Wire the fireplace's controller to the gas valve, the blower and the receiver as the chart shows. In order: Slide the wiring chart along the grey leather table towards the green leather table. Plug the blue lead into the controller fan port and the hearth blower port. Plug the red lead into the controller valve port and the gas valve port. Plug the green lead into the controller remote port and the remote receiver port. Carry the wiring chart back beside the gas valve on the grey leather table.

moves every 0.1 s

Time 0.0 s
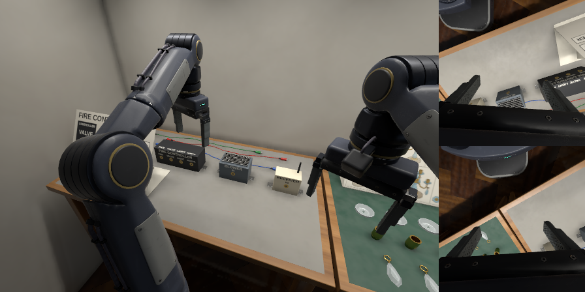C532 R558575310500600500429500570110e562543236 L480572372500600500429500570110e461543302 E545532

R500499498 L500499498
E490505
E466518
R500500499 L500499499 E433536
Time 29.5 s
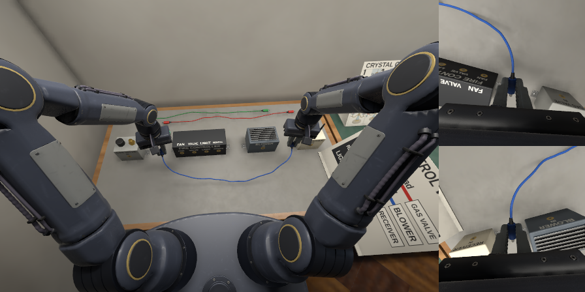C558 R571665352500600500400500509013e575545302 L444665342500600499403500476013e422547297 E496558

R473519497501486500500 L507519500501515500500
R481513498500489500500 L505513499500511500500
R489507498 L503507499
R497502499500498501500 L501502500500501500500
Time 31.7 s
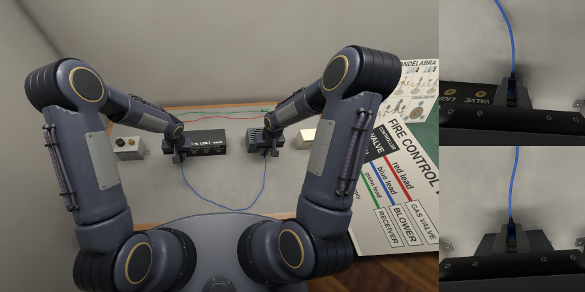C558 R549684354501600501400501493013e561556319 L459684348500600501400500493013e433559314 E496558

R499499511502500500500 L499499511
R499499514 L499499513502500500500
R499499516503500500500 L499499515
R499499515 L499499513
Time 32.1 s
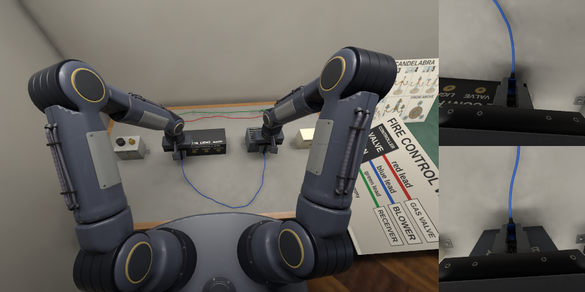C558 R549684357501600500400501493013e561558322 L459684351499600500400499493013e432561317 E496558

hold
hold
R500499503502500501500 L499500504502500500500
R500499497500500501500 L500500497501500500500
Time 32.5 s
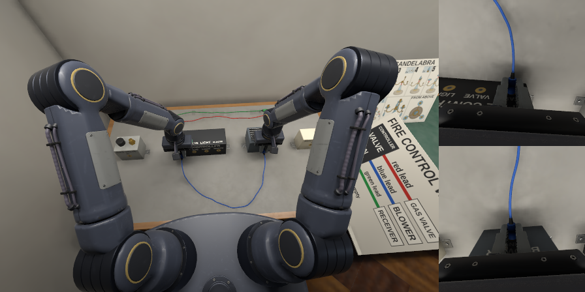C558 R549684357500600501400500493013e562557321 L459684350500600500400500493013e432561316 E496558

R500499495 L500500495500500500500
hold
hold
hold
hold
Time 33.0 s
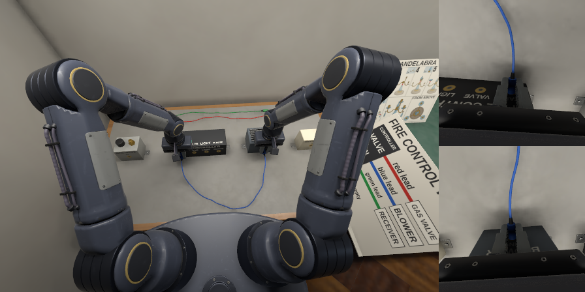C558 R549684355500600501400500493013e562557319 L459684349500600501400500493013e433560314 E496558

R500499498499500499514 L500500498500500500514
R500499499 L500500499
hold
L500499499
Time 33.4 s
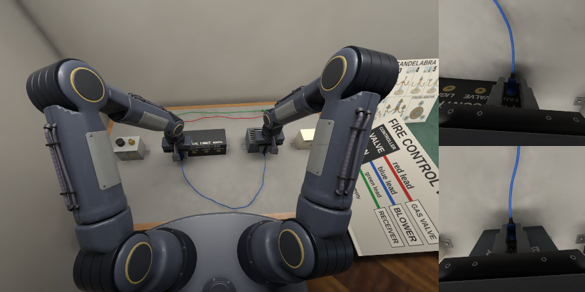C558 R549684356501600500400501493014e561557320 L459685349500600501400500493027e433560315 E496558

hold
hold
hold
hold
R500484495500500501500 L500484495
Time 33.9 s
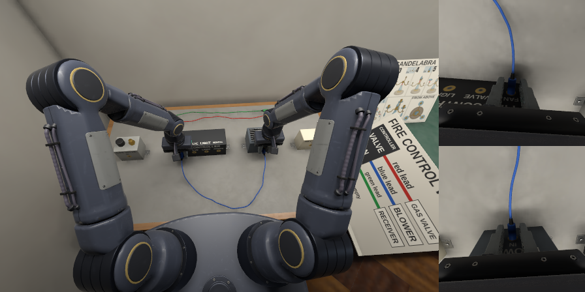C558 R549684356501600500400501493027e561557320 L459684349500600500400500493027e433560315 E496558

R500468492500501501500 L500468491499499499500
R501457490501505501500 L501459490499494499500
R501457492500510500500 L500461492500489500500
R503465498500515500500 L500468496500485500500
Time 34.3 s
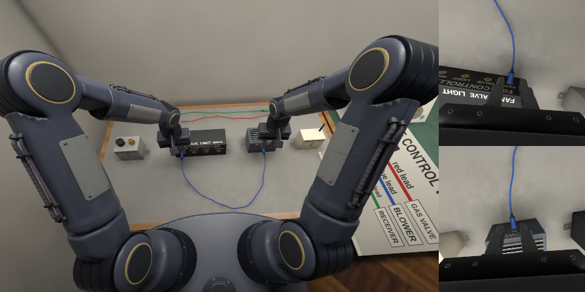C558 R550666353500600500400500504027e564546308 L459667346500600500402500482027e430550305 E496558

R506475505500518500500 L498477500500482500500
R510485510500518500500e505498496 L496485504500482500500
R515491514500518500500e505502502 L494488507500482500500
R518495516500518500500 L491491509500482500500
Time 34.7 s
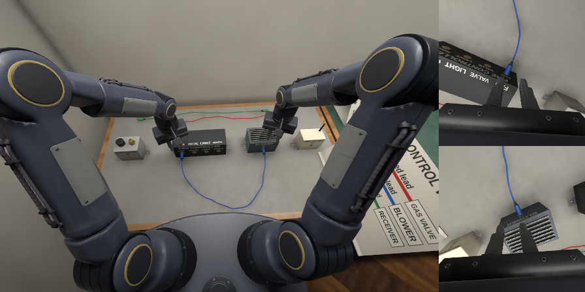C558 R555660358500600501405500531027e566544304 L457661348500600500410500455027e430546300 E496558

R520497518500519500500 L489494511500482500500
R520498518500518500500 L487497513500482500500
R521499519500518500500 L486498514500482500500
R521499519500518500500 L486498515500482500500
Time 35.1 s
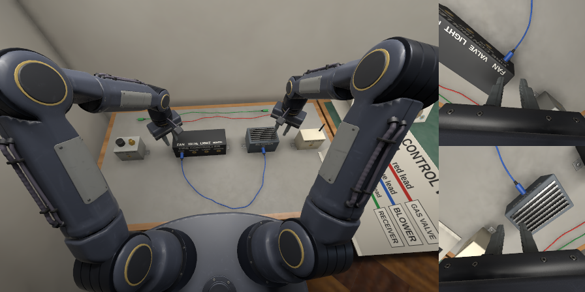C558 R564660366500600500417500556027e566547308 L452660354500600500426500433027e430547301 E496558

R520498519500518500500 L486499515500482500500
R520498519500518500500 L486499514500482500500
R520498519501518500500 L486498515500481500500e497506507
R521498519501518500500 L486498515500482500500
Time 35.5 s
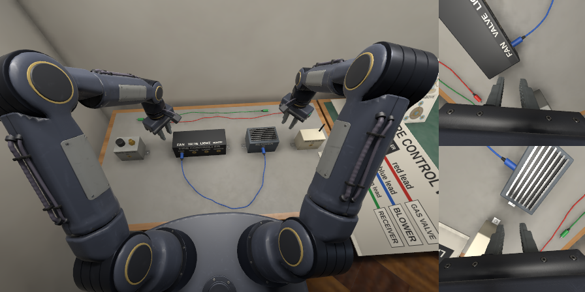C558 R573659375500600500436499577027e567551313 L446659361501600500448500415027e430549303 E496558

R521498519500519499500 L486498514500482500500
R520498519500519499500 L486498515501482500500
R520498519500518500500 L486498515501482500500
R521498519501517500500 L486498514500482500500
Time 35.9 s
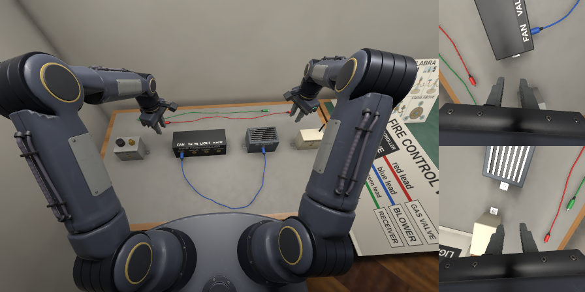C558 R582659384500600500460500591027e568557318 L439659368501600500473500404027e430551306 E496558

R521499519501518500500 L486498514500482501500
R520498518500518500500 L487498514500482500500
R519498517500517500500 L487498514500483500500
R516498515501515500500 L488499512500486500500
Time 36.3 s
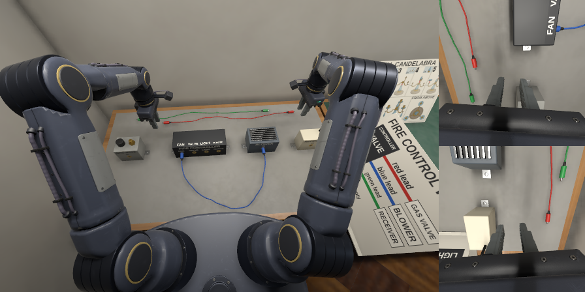C558 R591658392500600500485500599027e569565323 L434658374500600500499500400027e430554309 E496558

R512498511501511500500 L492499508501489500500
R507499505500506500500 L496499503
hold
L499499499500500500500
hold
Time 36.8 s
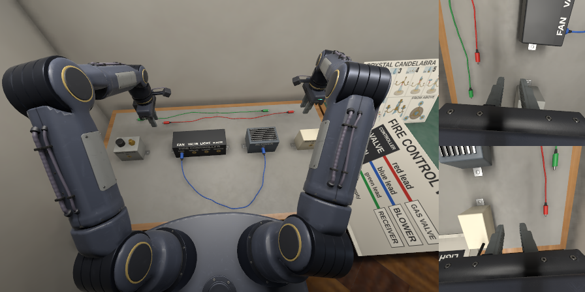C558 R593658394500600500493500600027e570568326 L432658376500600500507500400027e431556310 E496558

B501500500
B509499500
B522498500
B536496501
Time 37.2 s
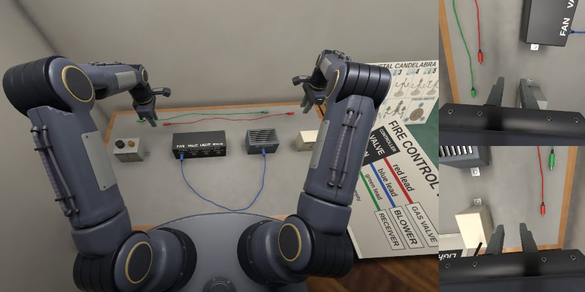C558 R593658395500600501493499600027e570568329 L432658377500600501507501400027e431556314 E496558

B545495501
R500500501 B546495501
B540496501
L500497496 B529497500
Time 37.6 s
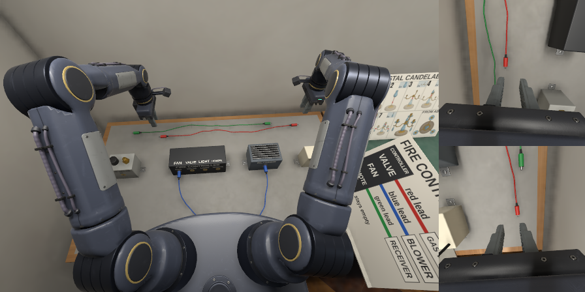C558 R593659394500600500493500600027e570568325 L432659376500600500507500400027e431556309 E496558

B514499500
hold
hold
hold
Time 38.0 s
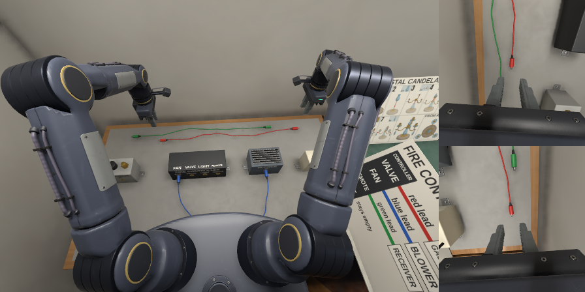C558 R593658394500600501493499600027e570567326 L432658376500600500507500400027e431555310 E496558

hold
hold
hold
hold
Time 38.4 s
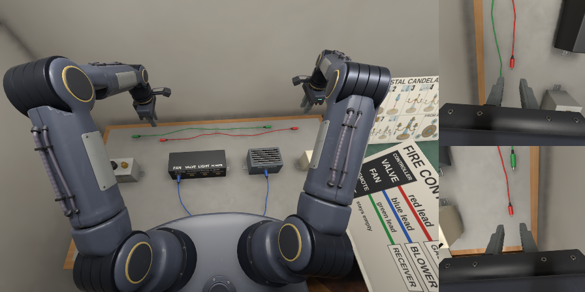C558 R593658394500600500493500600027e570568326 L432658376500600500507500400027e431556310 E496558

R500513498 L500514499
R500529498500499500500 L500529499500499500500
R500538499500498500500 L501538499
R500538498 L501539499500499500500
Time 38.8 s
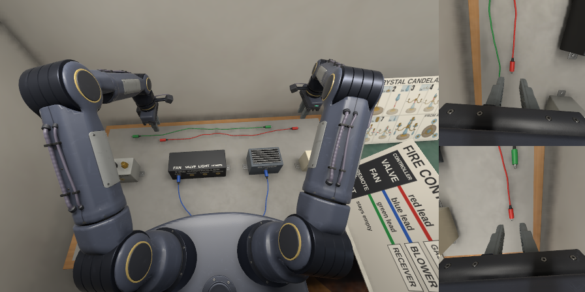C558 R593669394500600500491500600027e571573328 L432669376500600500508500400027e431561315 E496558

R501539497500499500500 L501540498500498500500
R501538497500498500500 L500538499
R500533498 L500533499
R500528498 L500528499
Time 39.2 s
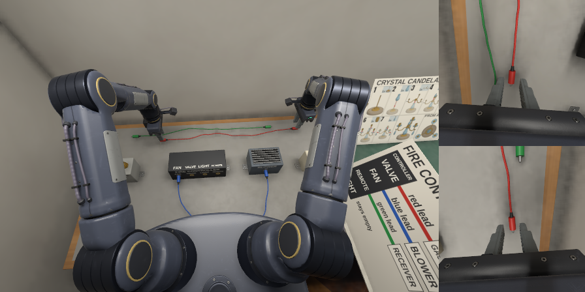C558 R594686393500600500489500599027e572582332 L433686376500600499509499400027e432570321 E496558

R500521499 L500521499
R500515499 L500516499
R500508499 L500509499
hold
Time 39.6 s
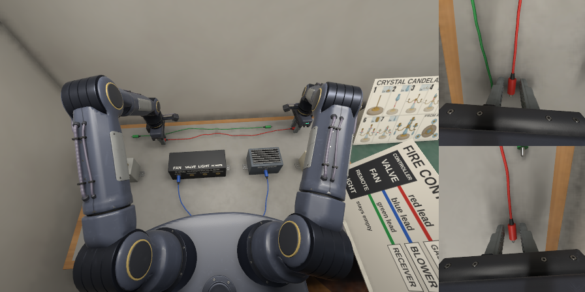C558 R594693393500600500489500599027e573587334 L433693376500600500509500400026e432575324 E496558

hold
hold
R499499499500500500473 L500499499500500500473
hold
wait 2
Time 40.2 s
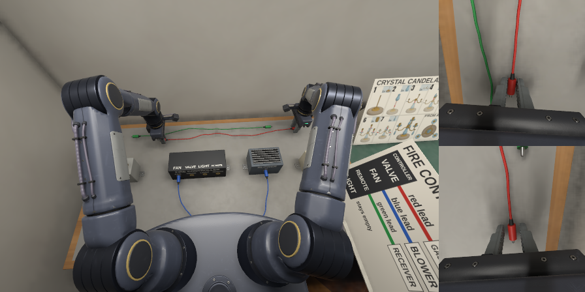C558 R594693393500600500489500599023e573587334 L433693376500600500509500400013e432575324 E496558

hold
hold
hold
hold
R500483493 L500484493
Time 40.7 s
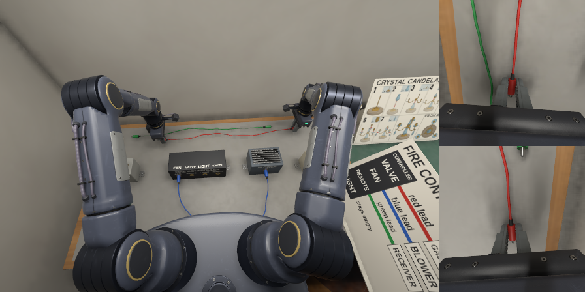C558 R594693393500600500489500599013e573587334 L433693375500600500509500400013e432575324 E496558

R500467486 L501467487500501500500
R500455481 L501455483501502500500
R500451479 L502451481500502500500e497464474
R500448479 L502450480499502500500e496465471
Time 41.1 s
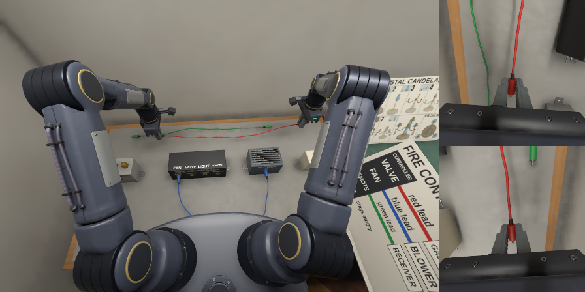C558 R594673386500600500489500599013e572571327 L434673369500600500507500400013e431560315 E496558

R498450478 L501451479499503500500e496468470
R493453474500498500500 L496453477500504500500e494470466
R487457469500496499500 L491457473500506500500e491472464
R479466465499493500500 L484467468499508500500e487478465
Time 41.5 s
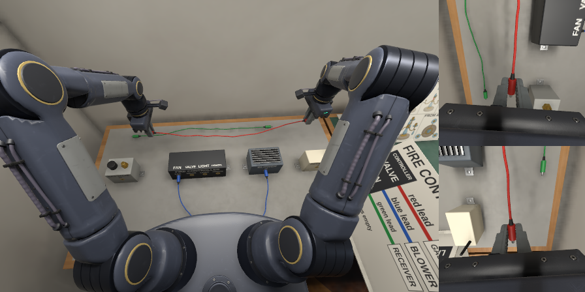C558 R590654374500600501485499599013e570553313 L431654358500600501499501400013e429546299 E496558

R472474462499491500500 L478474466500510500500
R468484460500489500500 L473485464500511500500
R465491461500488500500 L470492465499512500500
R463495460499488500500 L468496465499512500500
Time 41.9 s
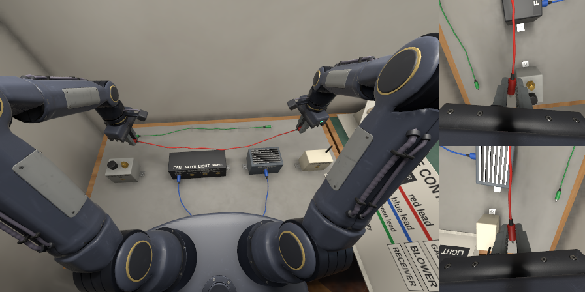C558 R575648357500600501469500595013e568540298 L419648343500600500482500402013e422539284 E496558

R462497460499487500500 L468497464500513500500
R462497460500487500500 L468496464500513500500
R462496460500487500500 L468496464500513501500
R463496461500488501500 L469497465500513501500
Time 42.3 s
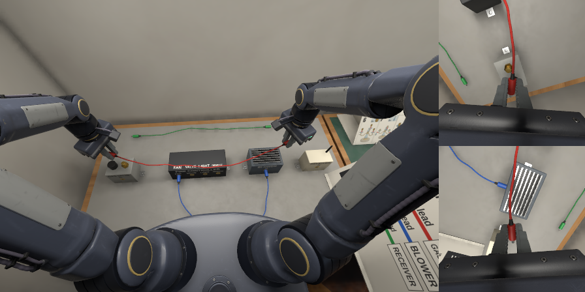C558 R559646340500600501451500587013e567534285 L405647328500600501463501407013e417536271 E496558

R462498461499487501500 L469498466500513500500
R462501465499485500500 L472500470499514500500
R460504470500483500500 L475503474499517500500
R463507479500482500500 L482507482500518500500
